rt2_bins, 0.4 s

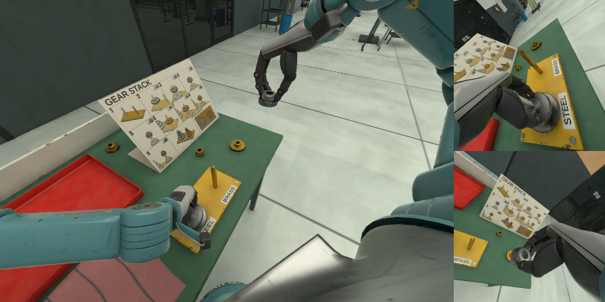R 419 -298 337, -1 0 -100, 99 17 -1, 22, tips 15 27 124, 24 66 125, 6 62 124. L 367 -36 66, 0 0 -100, -87 50 0, 42, tips 14 -19 124, 23 -75 125, 6 -76 125. Base. Camera 153 -38 524, 60 -32 -73, -48 -88 0

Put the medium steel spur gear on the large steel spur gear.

0 128 128 128 128 128 128 236 128 128 128 128 128 128 128 128 128 129 128 128 128 128 128 145 128 128 128 128 128 128 128 129 128 128 128 128
